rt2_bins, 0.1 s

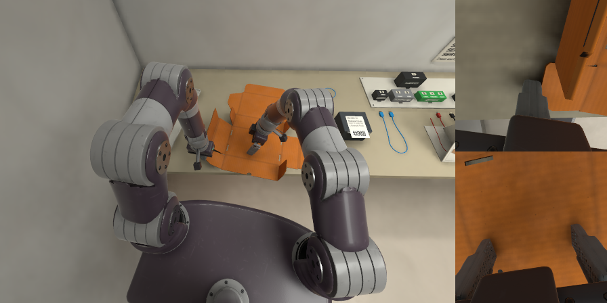R 507 13 18, 0 26 -96, 100 -1 0, 94. L 386 201 32, 11 -1 -99, 0 -100 1, 0. Base. Camera 4 16 827, 47 10 -88, 22 -98 0

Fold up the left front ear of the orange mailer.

0 128 128 128 128 128 128 0 128 124 134 119 129 128 254 128 128 128
